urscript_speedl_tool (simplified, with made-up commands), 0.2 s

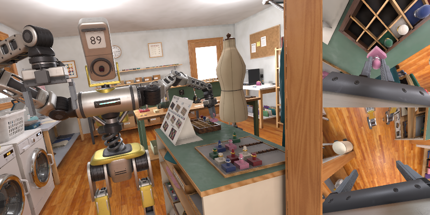R -339 61 569, 0 100 0, 97 0 23, 110. L 340 338 1338, 12 98 -13, 72 0 69, 23. Base. Camera 447, -2 17 98, 99 12 0

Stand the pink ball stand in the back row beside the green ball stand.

right: speedl(in_tool([0.000, 0.000, 0.000, 0.00, 0.00, 0.00]), a=5)
right: rq_move(0)
left: speedl(in_tool([0.025, 0.008, 0.069, 0.00, 0.00, 0.00]), a=5)
left: rq_move(255)
set_base([0.000, 0.000, 0.00])
